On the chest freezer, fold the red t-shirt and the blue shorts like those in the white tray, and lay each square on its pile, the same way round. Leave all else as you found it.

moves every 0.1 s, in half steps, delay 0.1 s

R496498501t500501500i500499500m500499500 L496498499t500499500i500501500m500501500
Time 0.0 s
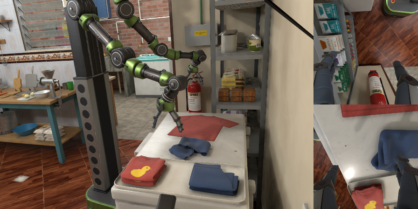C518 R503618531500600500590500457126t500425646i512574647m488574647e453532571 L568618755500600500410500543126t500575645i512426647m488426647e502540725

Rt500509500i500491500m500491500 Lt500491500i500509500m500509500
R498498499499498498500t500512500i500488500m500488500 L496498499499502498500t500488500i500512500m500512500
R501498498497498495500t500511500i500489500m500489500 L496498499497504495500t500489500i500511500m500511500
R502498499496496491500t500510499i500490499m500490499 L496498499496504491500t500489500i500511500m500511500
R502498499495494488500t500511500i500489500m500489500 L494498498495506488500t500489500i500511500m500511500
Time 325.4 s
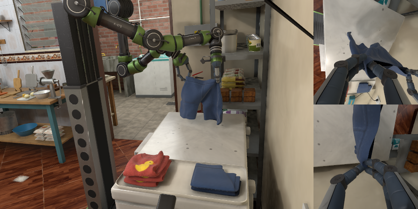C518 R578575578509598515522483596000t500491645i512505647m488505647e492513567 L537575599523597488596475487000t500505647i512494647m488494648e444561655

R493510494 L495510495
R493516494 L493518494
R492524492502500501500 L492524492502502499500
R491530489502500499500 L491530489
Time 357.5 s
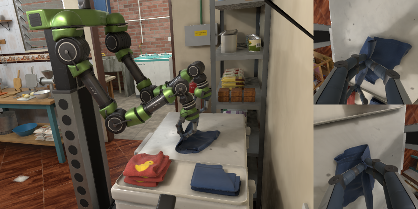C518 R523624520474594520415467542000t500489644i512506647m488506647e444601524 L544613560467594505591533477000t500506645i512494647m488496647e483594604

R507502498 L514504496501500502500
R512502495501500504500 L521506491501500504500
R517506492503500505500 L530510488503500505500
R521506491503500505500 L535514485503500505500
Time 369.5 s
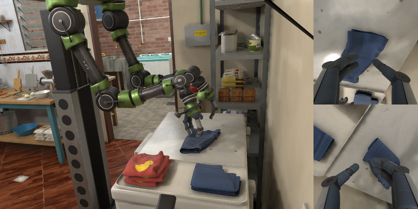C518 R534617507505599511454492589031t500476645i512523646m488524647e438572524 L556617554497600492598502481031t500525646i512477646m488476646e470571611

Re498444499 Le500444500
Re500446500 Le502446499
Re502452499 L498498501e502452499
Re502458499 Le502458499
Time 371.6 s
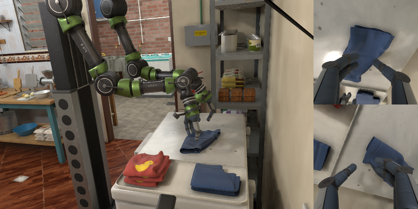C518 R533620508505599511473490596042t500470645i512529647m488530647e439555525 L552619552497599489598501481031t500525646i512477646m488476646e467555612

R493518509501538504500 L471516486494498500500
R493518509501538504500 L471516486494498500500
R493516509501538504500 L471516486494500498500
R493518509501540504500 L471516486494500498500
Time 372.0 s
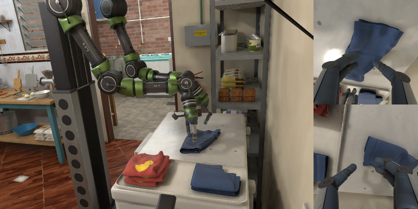C518 R532623509505599511495490599042t500470645i512529647m488530647e443553525 L548622549496599486598501482031t500525646i512477646m488476646e464556613

R493518509501538504500 L471516486494500500500
R493518509501538504500 L471516486494500500500
R493518509501538504500 L471516486494500500500
R494516507501536504500 L473516486494500500500
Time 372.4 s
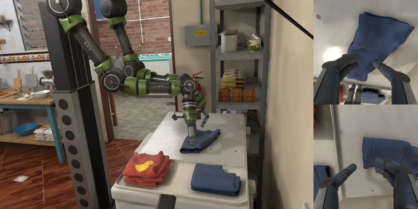C518 R531626510505599510517489598042t500470645i512529647m488530647e447551525 L543625547497598483598500482031t500525646i512477646m488476646e461557614

R494514507501532504500 L476514489
R495510505501524502500 L481510493496500499500
R497506503501516502500 L487506494
hold
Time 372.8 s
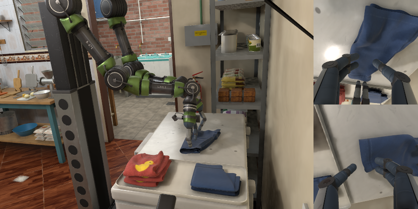C518 R531629511504599510535489593042t500470645i512529647m488530647e451549525 L539627545496598480598500482031t500525646i512477646m488476646e459557615

R498500501
hold
hold
hold
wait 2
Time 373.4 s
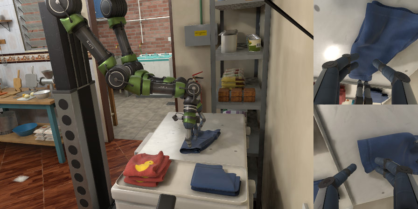C518 R531630511504599510538489592042t500470645i512529647m488530647e452549525 L539628544497598479598499482031t500525646i512477646m488476646e459558615

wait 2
R498502499 L496500501
R498504499 L496504501
R499510498498498499500 L493510502
R501514498498496499500 L493516504
R501518496498494499500 L491520504
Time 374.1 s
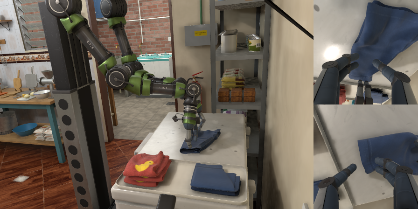C518 R531631511504599510538489592042t500470645i512529647m488530647e452549525 L538629544497598479598499482031t500525646i512477646m488476646e459558615

R501520496498492499500 L491524504
R501520496498492499500 L491524504
R499522498498492499500 L493524502
R498522499 L495524503
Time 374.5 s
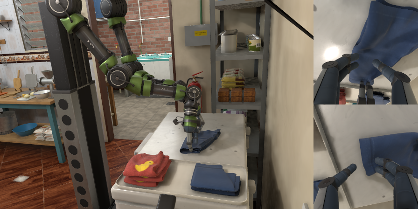C518 R531634510503600509534490594042t500470645i512529647m488530647e454548525 L537633545497598479598499482031t500525646i512477646m488476646e458558615

R498524501 L498524501
R498522501 L498524501
R499522502 L498522499
R498520499 L500522500
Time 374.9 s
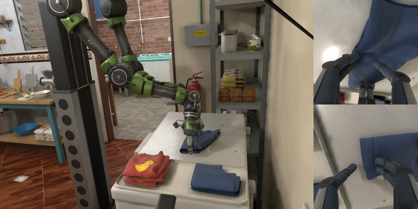C518 R531638510503600509532491594042t500470645i512529647m488530647e455547525 L537637545497598479598499482031t500525646i512477646m488476646e459558615

R498520499 L500520500
R498516499 L499516502
R498512501 L498512501
hold
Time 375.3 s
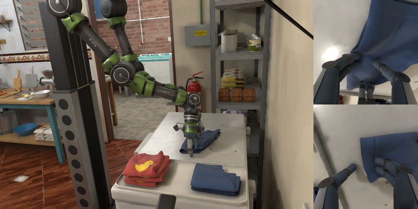C518 R531642510503600509532491594042t500470645i512529647m488529647e458545525 L537640545497598479598499482031t500525646i512477646m488476646e460557614

hold
hold
hold
R497504503502500499500t500505500i500495500m500495500
R498504506507500498500 Li500499501
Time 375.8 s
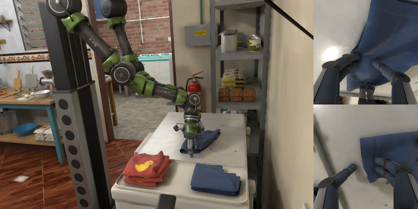C518 R531642510503600508532491594042t500470645i512529646m488529647e458545525 L537641545497598479598499482031t500525646i512477646m488476646e460557614

R498504508507500496500m500495500
R498506508507500498500t500505500i500495500m500495500
R500506508507500498500i500495500m500495500
R499506510507500498500t500504500i500495500m500495500
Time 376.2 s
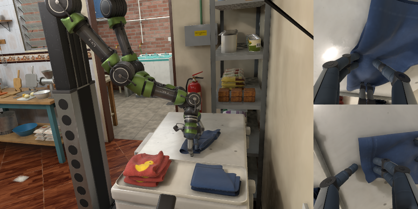C518 R532642511505599511532488594033t500474645i512524647m488524647e457545525 L537641545497598479598499482031t500525646i512477647m488476646e460557614

R499506510507500498500t500504500i500495500m500495500
R499506510507500498500t500504500i500495500m500495500
R499506510507500498500i500495500m500495500
R499504510507500498500t500504501i500495500m500494500
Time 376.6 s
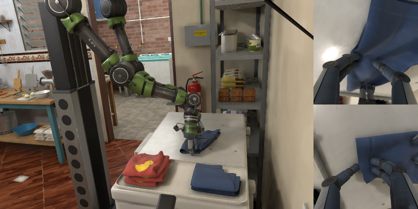C518 R532642512506599514532485594024t500478645i512519647m488519647e457545525 L537641545497598479598499482031t500525646i512477647m488476646e460557614

R499504510507500498500i500495500m500494500
R499504510507500498500t500503501i500495500m500494500 Li500498500
R497504510507500498500t500504500i500495500m500494500
R497504510507500498500t500505500i500495500m500494500
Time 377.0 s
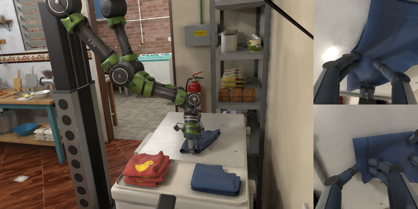C518 R533642514507598517532482593015t500481645i512514647m488513647e457546525 L537641545497598479598499482031t500525646i512477647m488476646e460557614

R497504510507500498500t500505500i500495500m500494499
R499502510507500498500t500504500i500495500m500494499
Rt500505500i500495500m500494499
Rt500505500i500494500m500494500
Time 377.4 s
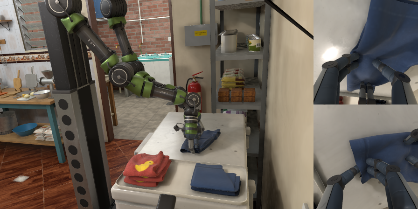C518 R533642515508598520531478593006t500485645i512509647m488508647e456546524 L537641545497598479598499482031t500525646i512476646m488476646e460557614

Rt500505500i500494500m500494500
Rt500500499i500493499m500493499
Rt500504498i500496498m500496498
Rt500508497i500494497m500493497
Rt500513496i500492496m500491496 Li500499500
